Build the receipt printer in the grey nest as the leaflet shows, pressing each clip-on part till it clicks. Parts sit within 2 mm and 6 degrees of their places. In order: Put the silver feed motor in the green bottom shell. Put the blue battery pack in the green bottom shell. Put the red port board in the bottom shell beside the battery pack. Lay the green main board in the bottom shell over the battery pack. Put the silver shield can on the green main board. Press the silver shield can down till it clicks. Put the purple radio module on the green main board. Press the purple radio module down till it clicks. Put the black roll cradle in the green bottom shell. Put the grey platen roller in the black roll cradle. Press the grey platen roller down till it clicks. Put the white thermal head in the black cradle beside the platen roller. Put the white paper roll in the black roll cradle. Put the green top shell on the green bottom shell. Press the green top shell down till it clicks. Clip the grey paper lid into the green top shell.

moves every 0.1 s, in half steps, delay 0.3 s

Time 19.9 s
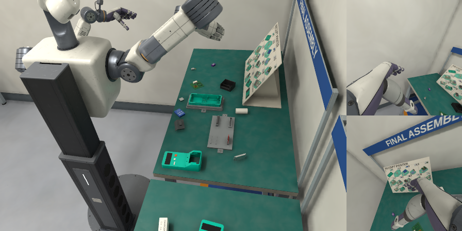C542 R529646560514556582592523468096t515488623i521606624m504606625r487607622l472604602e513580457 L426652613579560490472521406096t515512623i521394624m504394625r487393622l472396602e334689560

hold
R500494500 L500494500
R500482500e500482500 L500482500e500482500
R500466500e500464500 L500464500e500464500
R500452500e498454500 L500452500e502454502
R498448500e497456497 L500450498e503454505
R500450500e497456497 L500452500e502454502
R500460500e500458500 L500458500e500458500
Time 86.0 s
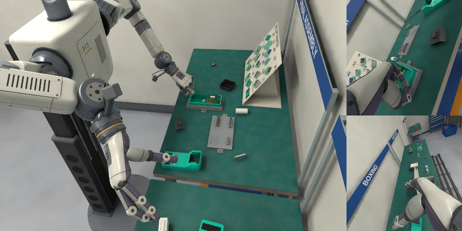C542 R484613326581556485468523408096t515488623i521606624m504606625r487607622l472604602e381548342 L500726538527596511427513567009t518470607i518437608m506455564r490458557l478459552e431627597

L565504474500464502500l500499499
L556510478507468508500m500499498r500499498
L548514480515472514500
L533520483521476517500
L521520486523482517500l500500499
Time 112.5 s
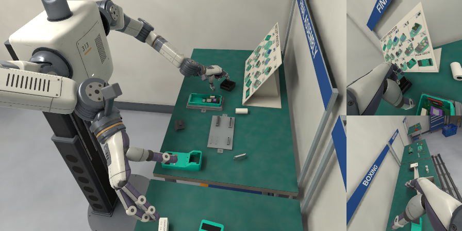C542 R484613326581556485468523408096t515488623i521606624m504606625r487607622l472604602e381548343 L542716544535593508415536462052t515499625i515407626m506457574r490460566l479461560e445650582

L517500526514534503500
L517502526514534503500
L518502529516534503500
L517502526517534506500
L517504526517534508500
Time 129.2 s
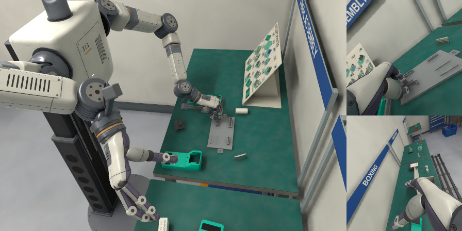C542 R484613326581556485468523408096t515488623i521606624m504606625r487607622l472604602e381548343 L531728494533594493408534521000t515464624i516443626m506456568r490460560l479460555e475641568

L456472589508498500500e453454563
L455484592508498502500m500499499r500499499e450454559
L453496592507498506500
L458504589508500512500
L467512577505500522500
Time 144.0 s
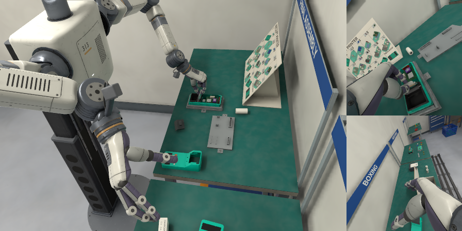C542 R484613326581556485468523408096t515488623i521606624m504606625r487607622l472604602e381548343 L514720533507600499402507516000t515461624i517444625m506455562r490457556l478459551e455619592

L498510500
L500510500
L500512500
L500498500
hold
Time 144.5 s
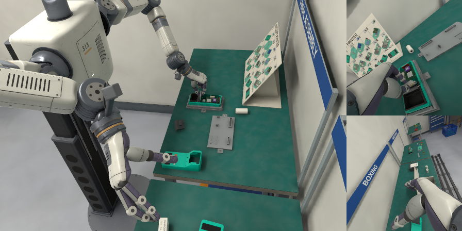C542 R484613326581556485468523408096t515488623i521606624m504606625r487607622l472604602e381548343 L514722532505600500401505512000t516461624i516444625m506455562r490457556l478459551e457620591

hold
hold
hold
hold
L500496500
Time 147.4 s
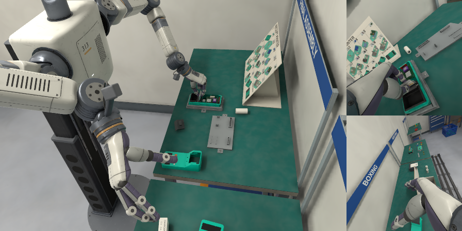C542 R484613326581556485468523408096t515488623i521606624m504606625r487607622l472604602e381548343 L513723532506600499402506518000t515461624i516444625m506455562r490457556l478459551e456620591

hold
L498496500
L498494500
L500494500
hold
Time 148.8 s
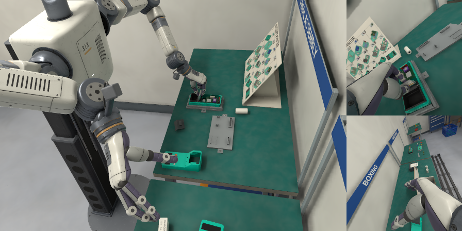C542 R484613326581556485468523408096t515488623i521606624m504606625r487607622l472604602e381548343 L513722532506600499402506518000t515461624i516444625m506455562r490457556l478459551e456620591

L500508500
L500508500
L500508500
L500508500
L498510500
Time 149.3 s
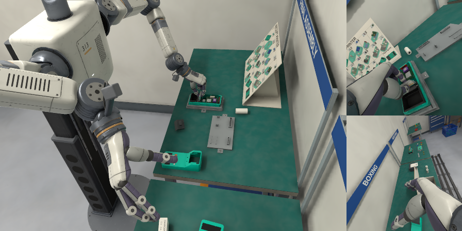C542 R484613326581556485468523408096t515488623i521606624m504606625r487607622l472604602e381548343 L513723532509600498402509518000t515461624i516444625m506455562r490457556l478459551e456621591

L498510500
L500500500
hold
Li501509497
hold
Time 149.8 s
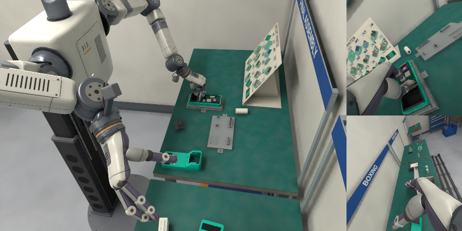C542 R484613326582556485468523408096t515488623i521606624m504606625r487607622l472604602e381548343 L513724532509600498402509518000t515461623i516444625m506455562r490457556l478459551e456622591

hold
hold
L498496500
L500494500
L500494500
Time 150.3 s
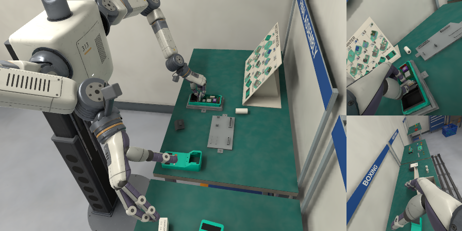C542 R484613326581556485468523408096t515488623i521606624m504606625r487607622l472604602e381548343 L513724532509600498402509518000t515461624i516444625m506455562r490457556l478459551e456622591

L500496500
hold
hold
hold
hold
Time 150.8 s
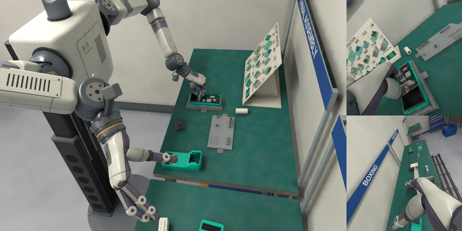C542 R484613326581556485468523408096t515488623i521606624m504606625r487607622l472604602e381548343 L513723532509600498402509518000t515461624i516444625m506455562r490457556l478459551e456621591

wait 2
L500502500503496503500
L500504500
L500506500502498502500
L500508500
L500510500
L500510500
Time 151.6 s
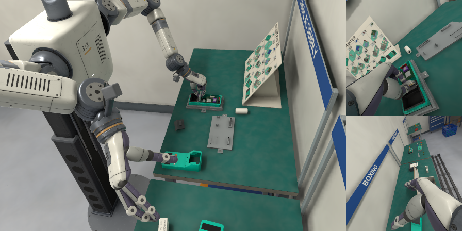C542 R484613326581556485468523408096t515488623i521606624m504606625r487607622l472604602e381548343 L513724532507600500402507517000t515461624i516444625m506455562r490457556l478459551e456622591

L500500500
hold
hold
L500500500
hold
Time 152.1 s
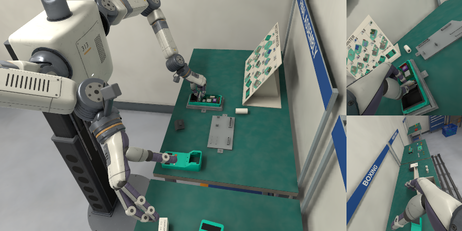C542 R484613326581556485468523408096t515488623i521606624m504606625r487607622l472604602e381548343 L513725532507600500402507516000t515462624i516445625m506455562r490457556l478459551e457622590

hold
Lt501496499i501505498
Lt500499500i500501500
Lt500502500i500498500
Lt500503500i500496500
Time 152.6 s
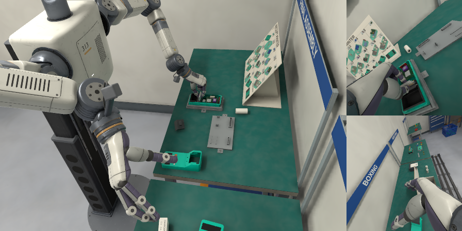C542 R484613326581556485468523408096t515488623i521606624m504606625r487607622l472604602e381548343 L513725532507600500402507516000t515462624i516445625m506455562r490457556l478459551e457622590

hold
hold
Lt500502500m500500502r500501502l500501503
Li499499500m500503505r500502506
Li499499500m500502508r500501504l501503504
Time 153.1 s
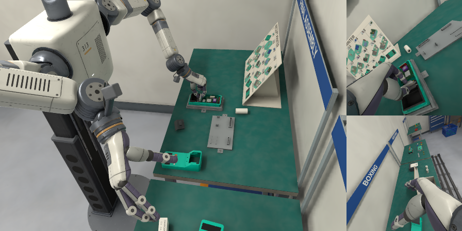C542 R484613326581556485468523408096t515488623i521606624m504606625r487607622l472604602e381548343 L513725532507600500402507516002t515465624i516441625m506455562r490457556l478459551e457622590

Li499499500m500501504r500501503l501501504
Lt500501500m500501504r500502504
L500498500m500501503l500499503
Lr500501503l500500502
Lm500500502r500500502l500500502
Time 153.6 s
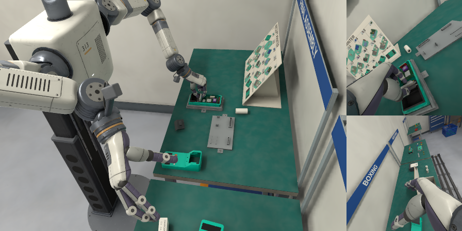C542 R484613326581556485468523408096t515488623i521606624m504606625r487607622l472604602e381548343 L513725532507600500402507516004t515467624i515439625m506457569r490459561l479461556e457622590

L500498500m500499502
L500492500r500499501
L500484500
L502478498503500497500m500499501
L511472494506500483500
L526470483507498471500t500511500i499489500
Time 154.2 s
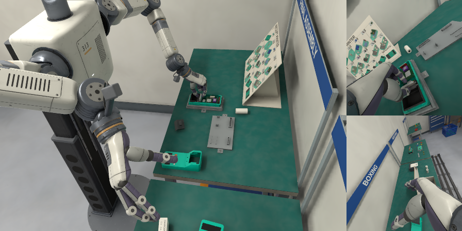C542 R484613326581556485468523408096t515488623i521606624m504606625r487607622l472604602e381548343 L513724532507600500402507516004t515467624i515439625m507457573r490460565l478461559e456622591

L547474474503498466500t500523500i499477500
L567480464501498469500t500526500i500474500
L583486459497498479500
L592492457494498489500e545528463
L594498455493498492500e551526456
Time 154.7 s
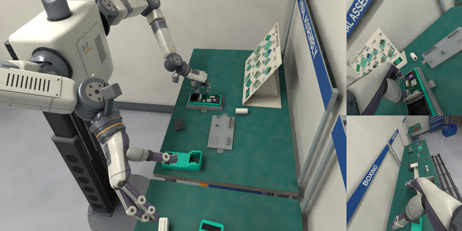C542 R484613326581556485468523408096t515488623i521606624m504606625r487607622l472604602e381548343 L522716528527596504405527516027t515482624i515424626m507456574r490460566l478460559e458626589

L594502453e554528449
L592510455502498502500e556528443
L589514458507496508500e562522434
L571516465515494516500
L553516473522494521500
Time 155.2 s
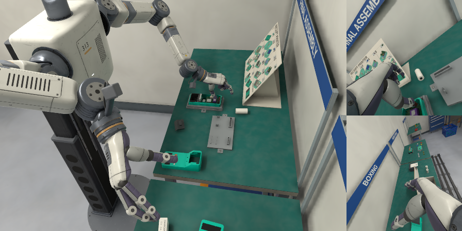C542 R484613326581556485467523408096t515488623i521606624m504606625r487607622l472604602e381548343 L546715516535594501407535513047t515495624i515412625m507456574r490460566l478460559e472633576

L535516479525494524500
L524516485527494525500
L517514489527494525500
L512516490524496522500
L508516493515498516500
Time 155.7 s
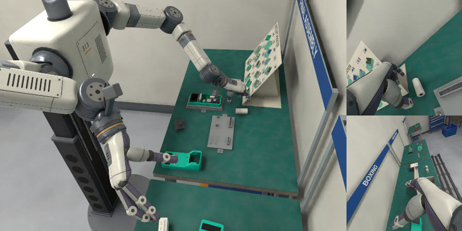C542 R484613326581556485467523408096t515488623i521606624m504606625r487607622l472604602e381548343 L561720509518597518402516513047t515495624i515411625m507456574r490460566l478460559e486634559

L503514497510498508500
L500508500
L500504500
hold
hold
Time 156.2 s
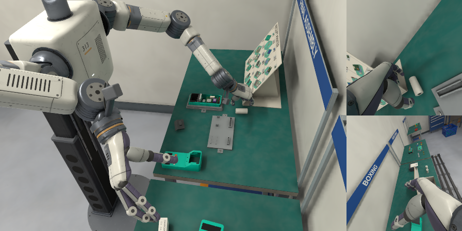C542 R484613326581556485468523408096t515488623i521606624m504606625r487607622l472604602e381548343 L563724508504594534401500511047t515495624i515411625m507456574r490460566l478460559e491635549

hold
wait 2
L500504502e502496498
L500510502
L500516500
L498522500
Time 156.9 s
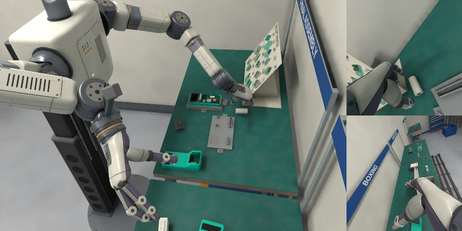C542 R484613326581556485468523408096t515488623i521606624m504606625r487607622l472604602e381548343 L563724508504594534401500511047t515495624i515411625m507456574r490460566l478460559e491634549

L500524498
L500522498t500494500i500506500
L500518500
L500512502t500494500i500506500
L500506500t500495500i500504500
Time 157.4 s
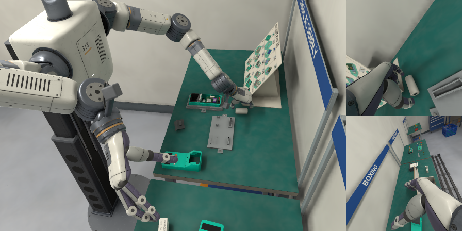C542 R484613326581556485468523408096t515488623i521606624m504606625r487607622l472604602e381548343 L563729508504594534401500511046t515495624i515412625m507456574r490460566l478460559e491637547

Lt500497500i500504500
Lt500494500i500507500m500500498r500500498l501500498
Lt501491500i501510500m500500497r500500497
Lm500500497l501500497
Lt501489499i501510499m500500497r500500497
Li501511499m500500497r500500497l500500498
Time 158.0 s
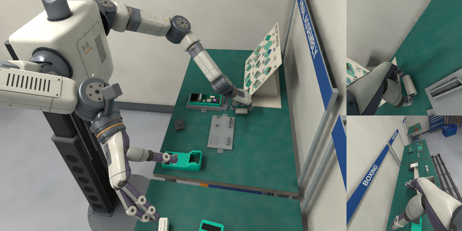C542 R484613326581556485468523408096t515488623i521606624m504606625r487607622l472604602e381548343 L563731508504594534401500511036t515488624i515419625m507456574r490460565l479460559e491638546

Lm500500497l500500498
Lt501490499i501510499m500500497r500500497l500500498
Lt500491499i500509499m500500497l500499498e491514504
Lt500492499i500508499m500500497r500499497l500499498e479530510
Lm500500497l500499498e473538510
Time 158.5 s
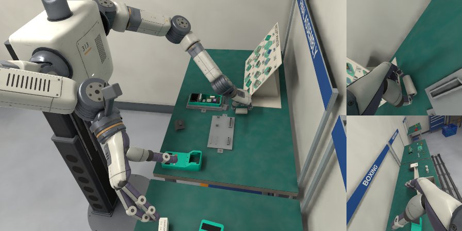C542 R484613326581556485468523408096t515488623i521606624m504606625r487607622l472604602e381548343 L563731508504594534401500511034t515487624i516420626m507456568r490460560l479460555e491638546

L500500500t501493500i501507500m500499498e472540506
Li501506500m500499500r499498500e470540504
Lt500494500e469540499
Lt500493499i500507499l500500501e470540497
Lt500491499i500509499e469540493
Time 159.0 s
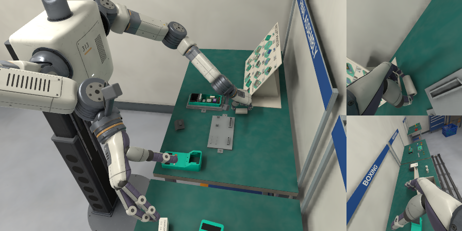C542 R484613326581556485468523408096t515488623i521606624m504606625r487607622l472604602e381548343 L563731508504594534401500511035t515488624i515420626m507456564r490459557l478459552e485648547

Lt500490499m500500499r500500499l500499500e469540491
Ll500499499e468540487
Lt500492499i501508499e467540482
Lt501493500i501507500e468538479
Li501506500m500500501l501501500e468536477
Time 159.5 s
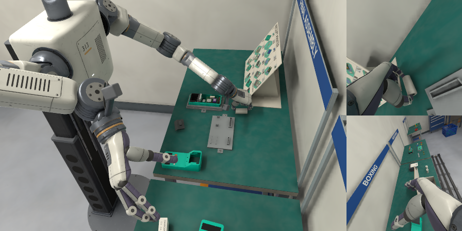C542 R484613326581556485468523408096t515488623i521606624m504606625r487607622l472604602e381548343 L563731508504594534401500511035t515488624i515420625m507455564r490458557l478458552e477659545

Lt500494500r500500501l501501501e469536473
Lt500493499e470534469
Lt500492499i500508499e471532465
Lt500491499i500509499r500500499e472530461
Lm500500499l500499499e473528457
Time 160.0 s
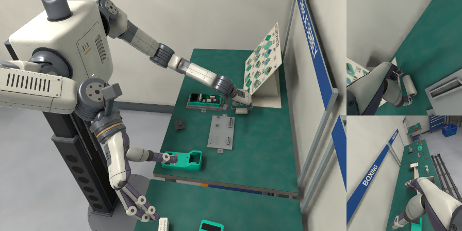C542 R484613326581556485468523408096t515488623i521606624m504606625r487607622l472604602e381548343 L563731508504594534401500511035t515488624i515420626m507455565r490458558l478459552e469668538

L500500500500502500500t500493500i501507499e475524456
L500490500500504500500t500494500i501506499e483514476
L498478502498508500500m500500501r500500501l501501501e489506504
L490464506496518501500t500492500i500507500
L481456512495528505500t501489499i501510499
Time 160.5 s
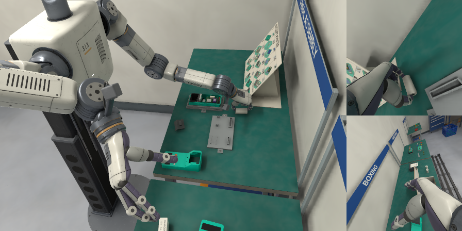C542 R484613326581556485468523408096t515488623i521606624m504606625r487607622l472604602e381548343 L563731508504594534401499512035t515488624i515420625m507455564r490458557l478458552e462675528

L470456516493534505500m500500499r500499499l500499499
L464462516493538505500t500489499i501511499r500499498
L457470517493538505500t500490499i501510499m500500498
L454472521493538505500
L452476522495538503500t500492499i501508499
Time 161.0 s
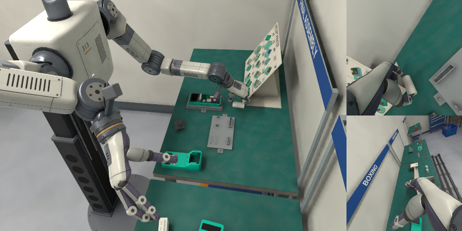C542 R484613326581556485468523408096t515488623i521606624m504606625r487607622l472604602e381548343 L558721510508595529406498533035t515487624i515420625m507455564r490457558l478459552e458674539

L452480522495536503500
L450484524495536503500m500500501
L449486526496538501500t500491499
L450490524496538501500
L449492526496538501500
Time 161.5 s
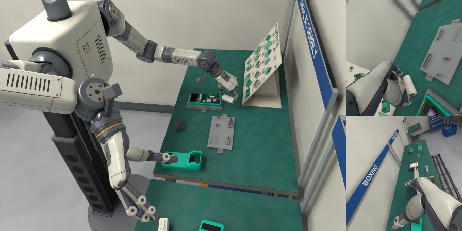C542 R484613326581556485468523408096t515488623i521606624m504606625r487607622l472604602e381548343 L545714516515597520425498566035t514488624i515420625m507455563r490457556l478458551e449667562

L447492525496536499500
L448494523498536498500
L450496524498538498500
L449496526498538498500
L449500526498536498500t501492500
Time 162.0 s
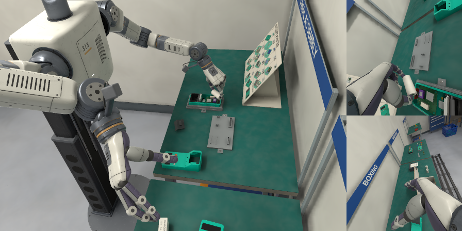C542 R484613326581556485468523408096t515488623i521606624m504606625r487607622l472604602e381548343 L531712522521597511452501588035t514488624i515420625m507455564r490457556l478458551e441656579

L448502523501536496500
L450504524501536496500
L449506526501538494500t501489499i500510499
L449510526501538494500m500500499
L450514522501538494500
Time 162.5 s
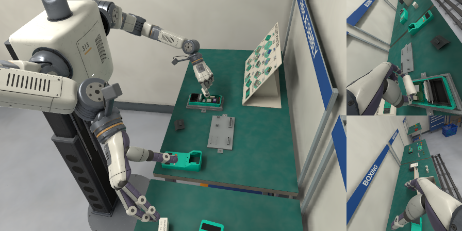C542 R484613326581556485468523408096t515488623i521606624m504606625r487607622l472604602e381548343 L518712528527596502485502599035t514488624i515420625m507455564r490457556l478458551e435645589

L456520521502536492500
L464528516502532492500t501491499
L477530509501520496500i501509500
L493526503t501492500i501508500
L502516500502502500500m500500501
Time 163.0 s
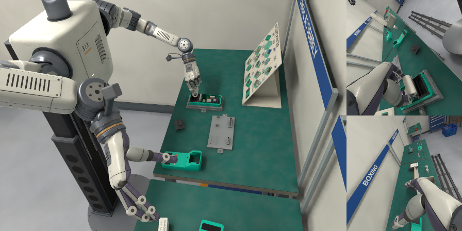C542 R484613326581556485468523408096t515488623i521606624m504606625r487607622l472604602e381548343 L506715533533594494515501599035t515487624i515420625m507455563r490457556l478458551e430641592

L500508500t501493499i501507499r500500501
Lt500493499l500501501
Lt500491499i501508499m500500501
Lt500490499i501509499
Lt500489499i500510499m500500499r500500499l500499499
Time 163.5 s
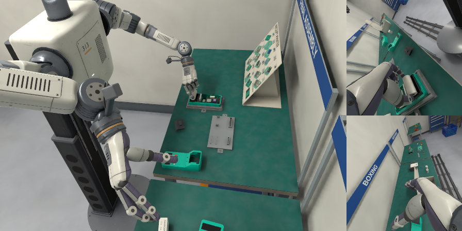C542 R484613326581556485468523408096t515488623i521606624m504606625r487607622l472604602e381548343 L505720534533594493522500598035t515488624i515420625m507455564r490457557l478458551e429643590

hold
Lt500490499
Lt500491500i501508500
Lt500492500i501507500
Lt500493500m500500501l501501501
Lr500500501
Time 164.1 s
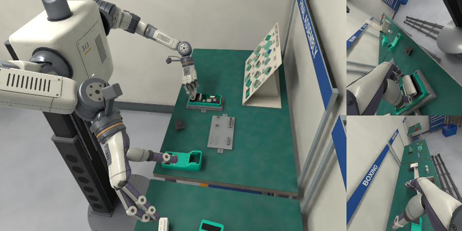C542 R484613326581556485468523408096t515488623i521606624m504606625r487607622l472604602e381548343 L505720534533594493522500598035t515488624i514420625m507455563r490457557l478458551e429643590

L502502498t501491499i501509499
L502506498t501490499i501510499
L500508500m500500499r500500499l500499499
L500510500
L500510500t500491499i501509499
L500510500t500492499i501508499
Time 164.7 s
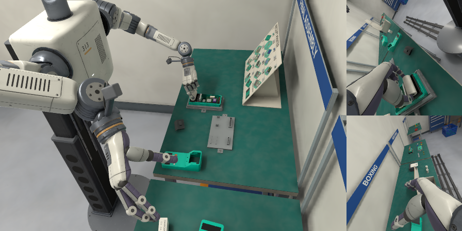C542 R484613326581556485468523408096t515488623i521606624m504606625r487607622l472604602e381548343 L505721534533594493522500598035t515487624i515420625m507455564r490457558l478459552e429644590

L500510502m500500501
L502510502l501501501
L502510502
L500510502
L500508502t500490499i500509499
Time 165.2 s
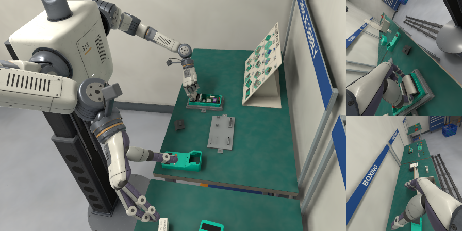C542 R484613326581556485468523408096t515488623i521606624m504606625r487607622l472604602e381548343 L505724534533594493522500598035t515488624i515420625m507455563r490457556l478458551e429646589

L500504500
L500502500t501490499m500500499l500499499
Lt501492500i501508500
Lt501493500i501507500m499500500l500499500
Lt501494500i501506500m500500501l500500501
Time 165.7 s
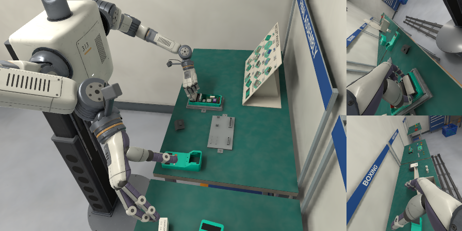C542 R484613326581556485468523408096t515488623i521606624m504606625r487607622l472604602e381548343 L505725535533594493522500598035t514487624i515420625m507455564r490457557l479459552e429647588

Lt500498500i500502500
Lt500501500i500499500m501500500l500501500
Lt500503500i500497500l500500499
Lt500505500i500495500
Li500495500m500501504r500501504l501502502
Li500495500m499501507l501502503
Lt500501500i500498500m499501507l501502506
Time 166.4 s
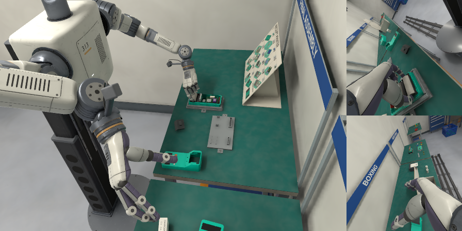C542 R484613326581556485468523408096t515488623i521606624m504606625r487607622l472604602e381548343 L505726535533594493522500598038t515490624i515418625m507455564r490457556l478458551e429647588

Li501500500m499500506r500503504
Li500501500m500500504r500502504
L500498500t500499500l500500502
L500490500r500500502l500500502
L500480498r500500502
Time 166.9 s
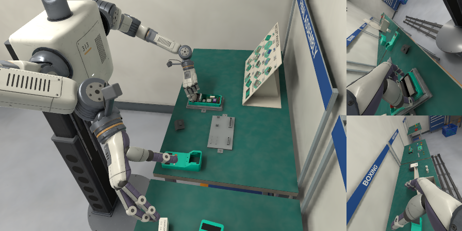C542 R484613326581556485468523408096t515488623i521606624m504606625r487607622l472604602e381548343 L505726535533594493522500598044t515493624i515413625m506457572r490460562l479461557e429647588

L498466481506500501500
L495456460510498502500t500506500i500495500r500499501
L491460430509498504500t500513500i500487500
L486470407505498505500
L486478397499500504500
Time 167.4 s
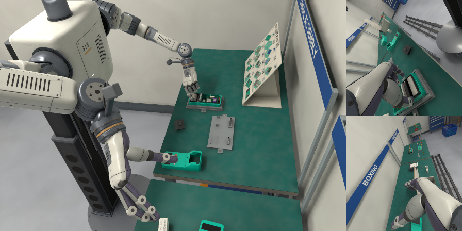C542 R484613326581556485468523408096t515488623i521606624m504606625r487607622l472604602e381548343 L505720532533594495522497598043t515493624i515413625m506457574r490461565l479461559e430643590

L486484397495500503500
L484490396491500502500
L484494398489500502500
L482496396487500503500
L485498394487502503500
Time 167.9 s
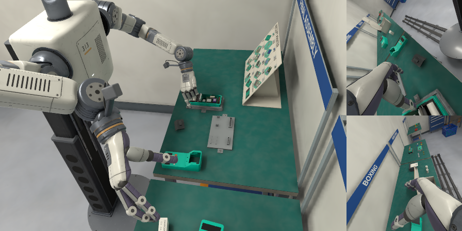C542 R484613326581556485467523408096t515488623i521606624m504606625r487607622l472604602e381548343 L501714510530595498521496598062t515506624i515401625m506457574r490460566l479461559e435649586

L484500396489502502500e510558437
L484502396489500502500e509558430
L484504396489500504500e510552428
L486506398491500502500e510546426
L484510396494500501500e510544420
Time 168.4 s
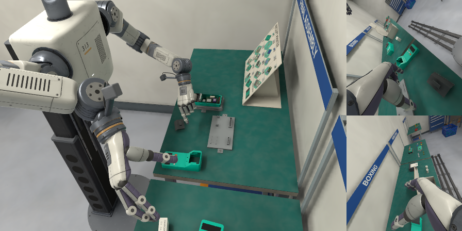C542 R484613326581556485467523408096t515488623i521606624m504606625r487607622l472604602e381548343 L497713482528595488522506597062t515506624i515401625m506457574r490460566l479461559e439664571

L484514396e506542417
L484518396503500497500
L485522402508498493500
L485526421512496492500
L490528444514496491500
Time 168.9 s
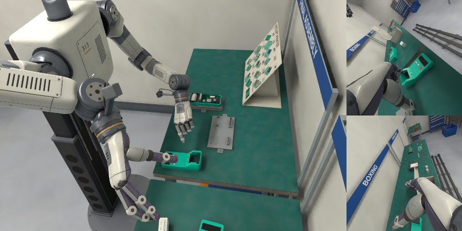C542 R484613326581556485467523408096t515488623i521606624m504606625r487607622l472604602e381548343 L493715454526595482521513597062t515506624i515401625m506457574r490460566l479461559e441677551

L492526470512498492500
L497520487508498493500
L498514498
hold
hold
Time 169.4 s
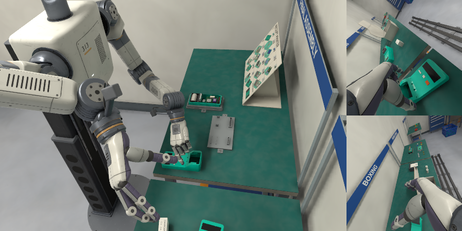C542 R484613326581556485468523408096t515488623i521606624m504606625r487607622l472604602e381548343 L490723435533594493519500598062t515506624i515401625m506457574r490460566l479461559e441683532

hold
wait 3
L500508500
L500514500
L500522500
L502528500498500502500
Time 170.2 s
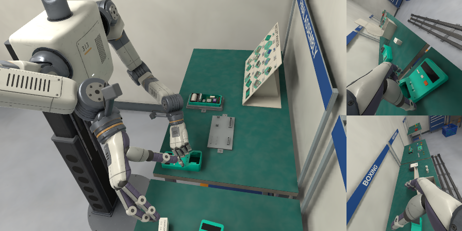C542 R484613326581556485468523408096t515488623i521606624m504606625r487607622l472604602e381548343 L490724435534594494519499598062t515506624i515401625m506457574r490460566l479461559e441683532

L500532500
L500532500t500495500i500505500
L500524500
L500516500i500504500
L500508500t500496500i500504500
